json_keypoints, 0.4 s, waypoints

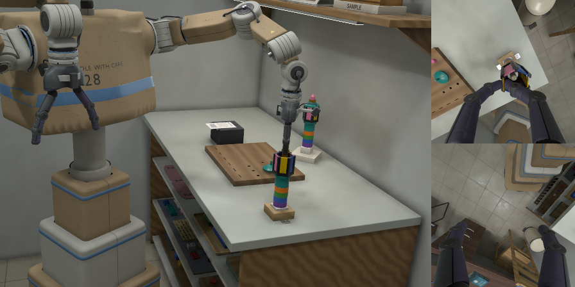R 313 -265 353, 0 0 -100, 0 100 0, 126, tips 0 -74 146, 0 74 147. L 490 351 208, 0 0 -100, 51 -86 0, 0, tips 0 8 145, 0 -6 146. Base. Camera 1217 -824 701, -61 72 -34, 75 66 5
{"right": {"points": [313.2, -265.0, 473.2, 312.9, -338.0, 353.2, 313.0, -191.9, 353.2], "thumb": [0.0, -74.4, 146.1], "index": [0.0, 73.6, 146.7]}, "left": {"points": [489.4, 351.6, 328.3, 494.8, 342.7, 208.3, 484.6, 359.9, 208.3], "thumb": [0.0, 7.8, 145.3], "index": [0.0, -6.2, 145.9]}, "base": [0.0, 0.0, 0.000]}

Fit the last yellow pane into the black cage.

{"right": {"points": [312.9, -265.6, 473.5, 312.5, -338.5, 353.4, 312.6, -192.4, 353.6]}, "left": {"points": [488.8, 351.3, 317.0, 494.2, 342.4, 197.1, 484.0, 359.6, 197.0], "thumb": [0.0, -3.2, 140.1], "index": [0.0, 10.9, 136.9]}}
